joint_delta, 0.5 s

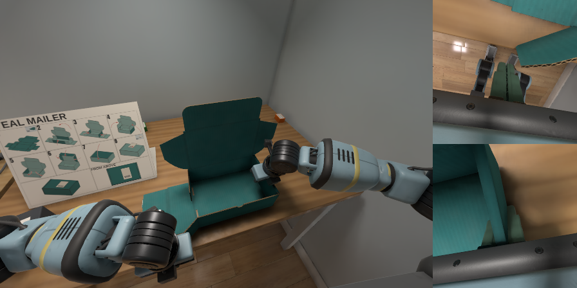R joints 91 50 -81 110 55 -74 54, 525 -226 823, 33 4 -94, 15 -99 1, 9. L joints 85 29 -85 134 62 -101 109, 300 83 830, 4 0 -100, 14 -99 0, 0. Torso joints 414. Base. Head -8 42. Camera 191 -11 1328, 74 -10 -67, -14 -99 0

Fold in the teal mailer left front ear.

R485503490506474515512498 L529461509413525518458505 T499 B500500500 E499500
